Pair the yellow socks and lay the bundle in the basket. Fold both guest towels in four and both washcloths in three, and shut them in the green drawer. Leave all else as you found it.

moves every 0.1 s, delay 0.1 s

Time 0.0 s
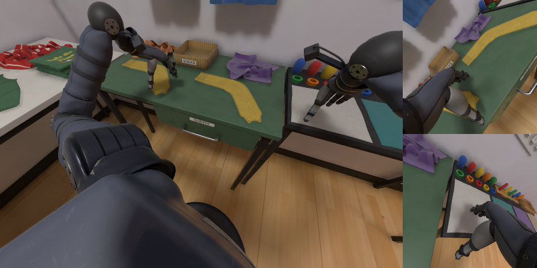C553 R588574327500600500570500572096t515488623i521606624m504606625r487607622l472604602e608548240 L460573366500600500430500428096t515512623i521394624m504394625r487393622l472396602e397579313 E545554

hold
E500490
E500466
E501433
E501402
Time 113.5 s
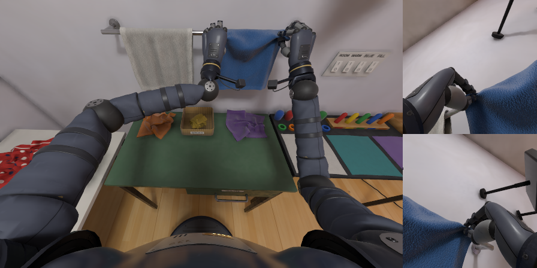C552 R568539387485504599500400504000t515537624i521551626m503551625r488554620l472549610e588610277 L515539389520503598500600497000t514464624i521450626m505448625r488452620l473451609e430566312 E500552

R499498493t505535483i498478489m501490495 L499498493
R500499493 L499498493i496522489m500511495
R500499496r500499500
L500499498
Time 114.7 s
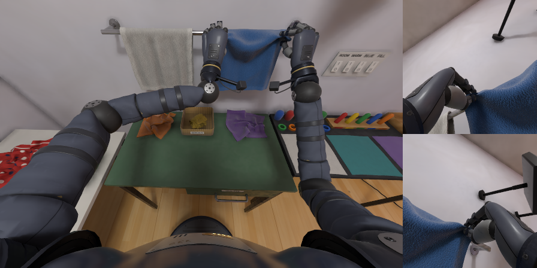C552 R568539384485504599500400504000t515537624i521551626m504551625r488551620l472549610e589611276 L515538385520503598500600497000t514464624i522450626m504448626r488453619l473451609e429566312 E500552

hold
hold
Rr500499500
hold
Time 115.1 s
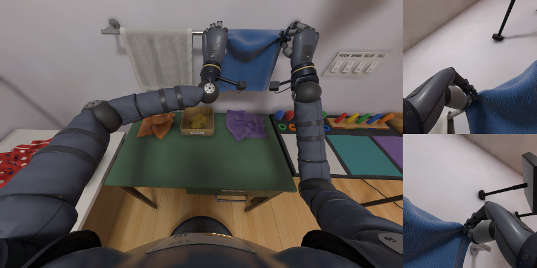C552 R568538384485504599500400504000t515537624i521551626m504551625r488550620l472549610e589611276 L515538385520503598500600497000t514464624i522450626m504448626r488453619l473451609e429566312 E500552

hold
Rr500499500
hold
hold
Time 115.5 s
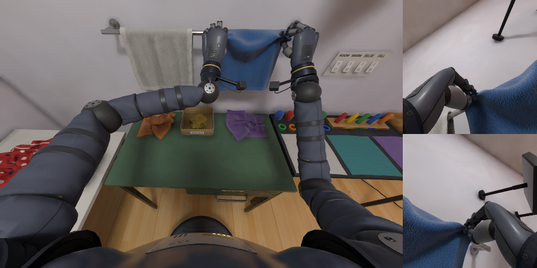C552 R568539384485504599500400504000t515537624i521551626m504551625r488549620l472549610e589611276 L515538385520503598500600497000t514464624i522450626m504448626r488453619l473451609e429566312 E500552

Rr500499500
hold
hold
Rr500499500
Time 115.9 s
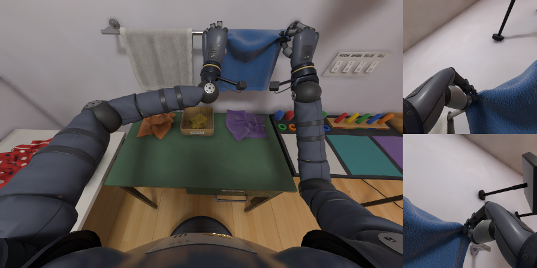C552 R568539384485504599500400504000t515537624i521551626m504551625r488548620l472549610e589611276 L515538385520503598500600497000t514464624i522450626m504448626r488453619l473451609e429566312 E500552

hold
hold
Rr500499499
hold
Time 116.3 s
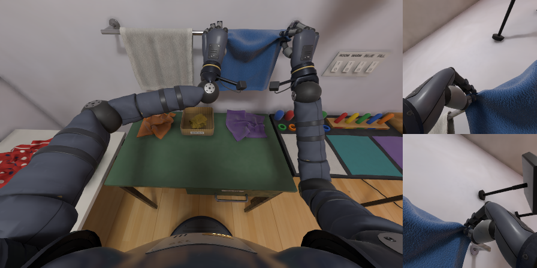C552 R568539384485504599500400504000t515537624i521551626m504551625r488547620l472549610e589611276 L515538385520503598500600497000t514464624i522450626m504448626r488453619l473451609e429566312 E500552

R500499499 L500499499
R500498497499500500500 L499498498499500500500
R500496495498500500500 L499496496498500500500
R501494493496500500500 L498493492497500500500e497493501
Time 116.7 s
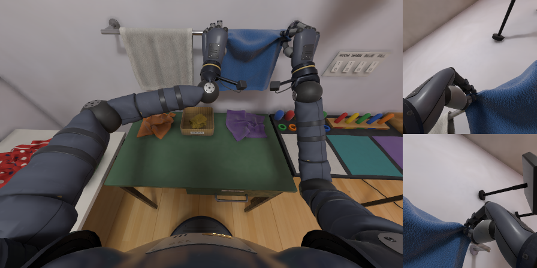C552 R568538383485505599500400505000t515537624i521551626m504551625r488546619l472549610e589611275 L515538385520504598500600495000t514464624i522450626m504448626r488453619l473451609e429566312 E500552

R501490489495500500500 L498490489495500500500
R501487486493500501500 L498488486493500501500
R501485484492500501500 L497486484492500501500
R500484482491500500500 L496483482491500500500
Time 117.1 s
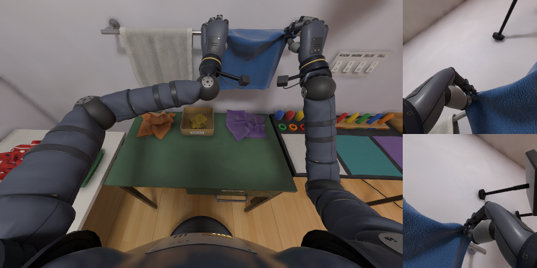C552 R568534378485513598501401514000t515537624i521551626m504551625r488546619l472549610e593609275 L514534380520513597499599487000t514464624i522450626m504448626r488453619l473451609e426563312 E500552

R500483481490500500500 L496482481490500500500
R500481480489500500500 L496481481489500500500e497482501
R499481481489500500500 L496481482489500500500e497479501
R498480482488500500500 L496480482489500501500
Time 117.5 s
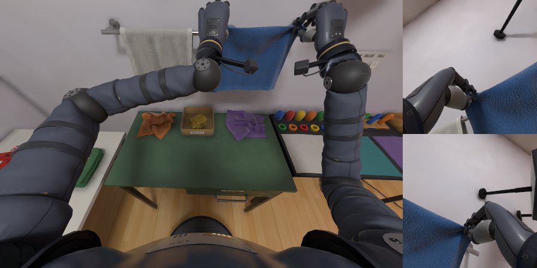C552 R569527370485528595501404529000t515537624i521551626m504551625r488546619l472549609e600602276 L513527372520528594500596471000t514464624i522450626m504448626r488453619l473451609e424557312 E500552

R498479483488500501500 L496480482488500501500
R498478483488500501500 L496479483487500501500
R497479483487500500500 L496478484487499500500
R496479483487500500500 L496478483488499500500
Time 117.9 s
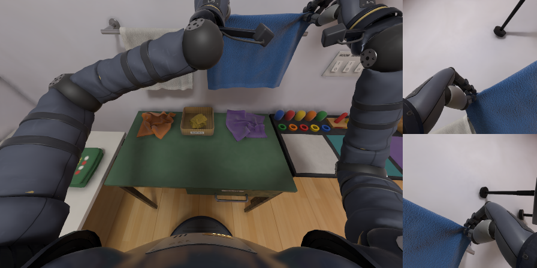C552 R568518362485545588502411546000t515537624i521551626m504551625r488546619l472549609e607589282 L511518364519545587499589454000t514464624i522450626m504448626r488453619l473451609e425548312 E500552

R496479483487500500500 L496479483488500501500
R495481483487500500500 L495480483488500501500e505476498
R495482483488500500500 L494483483487500500500e504476497
R495484482487500501500m501490495 L494485482487500500500e504476496
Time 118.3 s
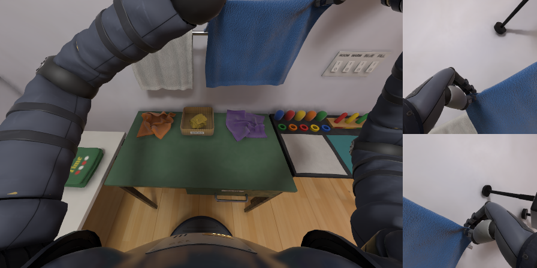C552 R566510354485561578502422562000t515537624i521551626m504551625r488546619l472549609e609573290 L509510356519561577498579438000t514464624i522450626m504448626r488453619l473451609e428538312 E500552

R494486481486500501500 L494486481486500501500e502475495
R492487480485500500500 L492487480485500501500m501512494e499470492
R491489480485499500500e499461505 L491489480485500501500e495470490
R490491481485500500500e503461499 L489490481485500500500e494472489
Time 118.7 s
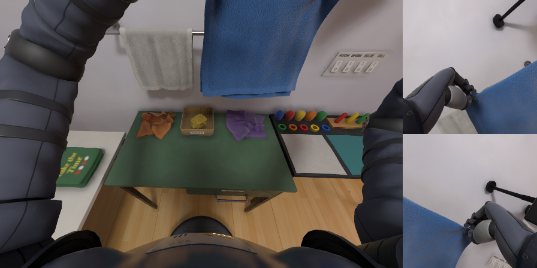C552 R562505345484576562502437578000t515537624i521551626m503551625r488546619l472549609e606557295 L506505347519576562498563422000t514464625i522450626m504448626r488453619l473451609e428527309 E500552

R490495483485500500500e501465498 L489495484485500500500e493477490
R489500486485500501500e499472498 L489501487485500501500e492483491
R490507491485500501500e500480497 L489508491486500501500e490488492
R490513494487500500500e502487496 L489513494487500500500e487492493
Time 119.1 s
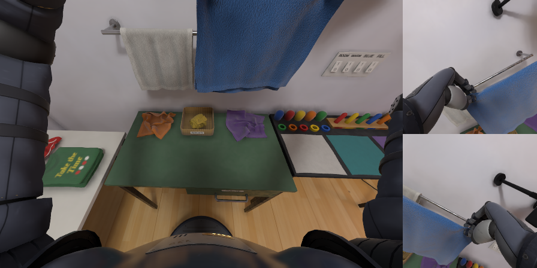C552 R558504338484589544503456590000t515537624i521551626m503550625r488546619l472549609e607542295 L502504339518589543497544410000t514464625i522450626m504448626r488453619l473451609e425517305 E500552

R490516495489500500500m502490495e504492495 L490515495489500500500e487494494
R492515496491500501500e506495494 L492514496491500501500e487495494
R494512497493500501500e506496494 L494512497493500501500e490495494
R497508499496500500500e504497495 L496508499495500500500e492496495
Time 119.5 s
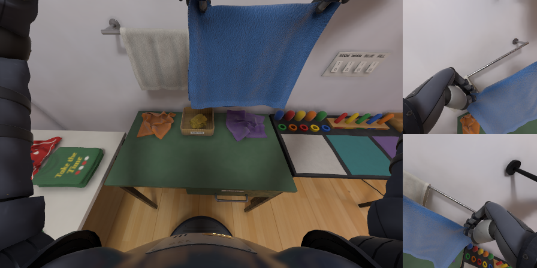C552 R554511335483594529503471596000t515537624i521551626m505551625r488546619l472549609e609538293 L498511337518594529497529404000t514464625i522450626m504448626r488453619l473451609e419514302 E500552

R499504500498500500500e503498497 L498504500e495498497
Re502499498 L499502500
hold
hold
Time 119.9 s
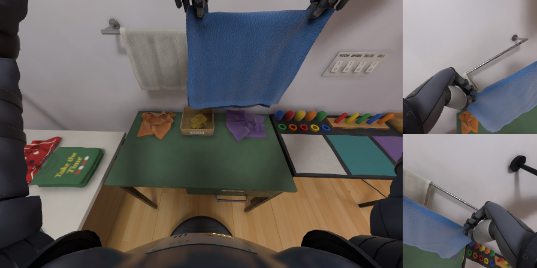C552 R553513335483595526503474597000t515537624i521551626m505551625r488546619l472549609e610537291 L497513336518595526497526404000t514464625i522450626m504449626r488453619l473451609e417513301 E500552

hold
hold
hold
hold
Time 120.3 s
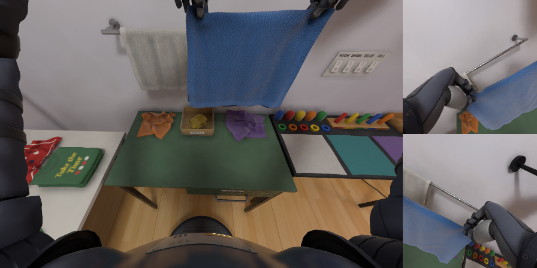C552 R553513335483595526503474596000t515537624i521551626m505551625r488546619l472549609e610537291 L497513336518595526497527404000t514464625i522450626m504449626r488453619l473451609e417513301 E500552

hold
hold
hold
hold
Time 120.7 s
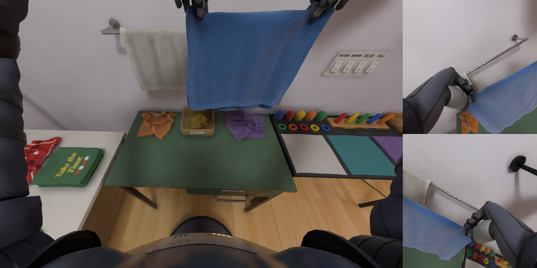C552 R553513335483595526503474596000t515537624i521551626m505551625r488546619l472549609e610537291 L497513336518595526497527404000t514464625i522450626m504449626r488453619l473451609e417513301 E500552

hold
hold
hold
hold
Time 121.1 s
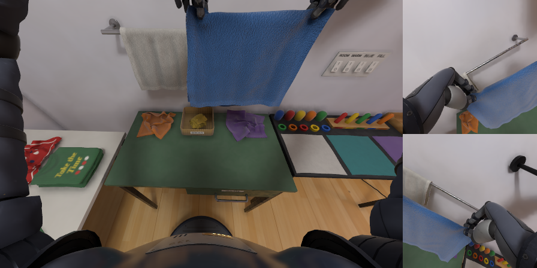C552 R553513335483595526503474596000t515537624i521551626m505551625r488546619l472549609e610537291 L497513336518595526497527404000t514464625i522450626m504449626r488453619l473451609e417513301 E500552

hold
hold
hold
hold
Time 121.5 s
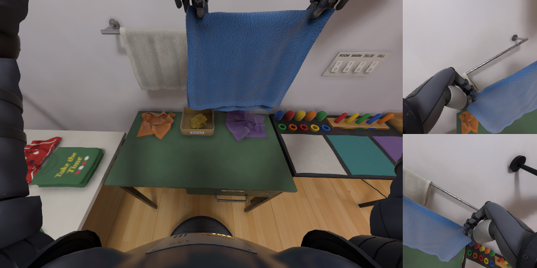C552 R553513335483595526503474596000t515537624i521551626m505551625r488546619l472549609e610537291 L497513336518595526497527404000t514464625i522450626m504449626r488453619l473451609e417513301 E500552

hold
hold
hold
hold
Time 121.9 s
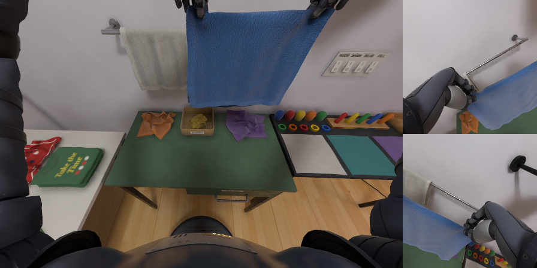C552 R553513335483595526503474596000t515537624i521551626m505551625r488546619l472549609e610537291 L497513336518595526497527404000t514464625i522450626m504449626r488453619l473451609e417513301 E500552

hold
hold
hold
hold
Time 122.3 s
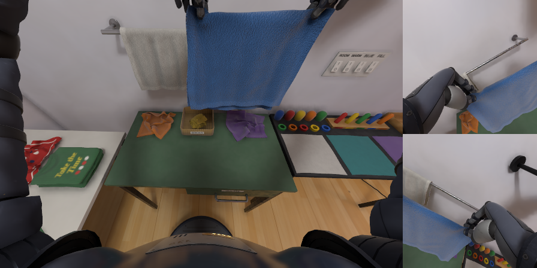C552 R553513335483595526503474596000t515537624i521551626m505551625r488546619l472549609e610537291 L497513336518595526497527404000t514464625i522450626m504449626r488453619l473451609e417513301 E500552

hold
hold
hold
hold
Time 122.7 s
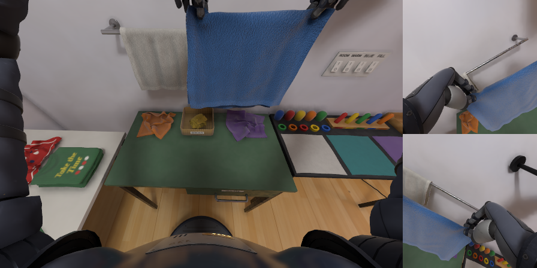C552 R553513335483595526503474596000t515537624i521551626m505551625r488546619l472549609e610537291 L497513336518595526497527404000t514464625i522450626m504449626r488453619l473451609e417513301 E500552

hold
hold
hold
hold
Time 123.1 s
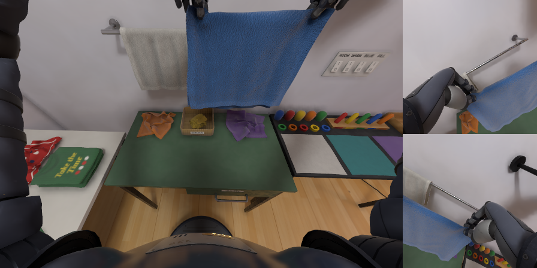C552 R553513335483595526503474596000t515537624i521551626m505551625r488546619l472549609e610537291 L497513336518595526497527404000t514464625i522450626m504449626r488453619l473451609e417513301 E500552

hold
hold
hold
hold
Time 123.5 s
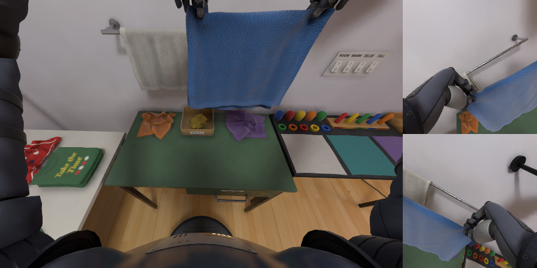C552 R553513335483595526503474596000t515537624i521551626m505551625r488546619l472549609e610537291 L497513336518595526497527404000t514464625i522450626m504449626r488453619l473451609e417513301 E500552

hold
hold
hold
hold
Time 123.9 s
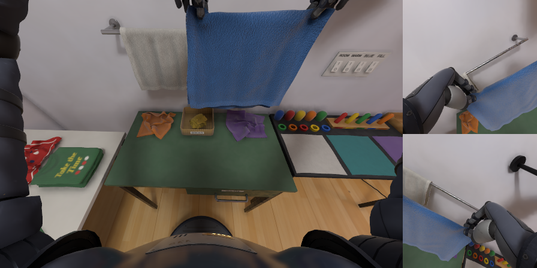C552 R553513335483595526503474596000t515537624i521551626m505551625r488546619l472549609e610537291 L497513336518595526497527404000t514464625i522450626m504449626r488453619l473451609e417513301 E500552

hold
hold
hold
hold
hold
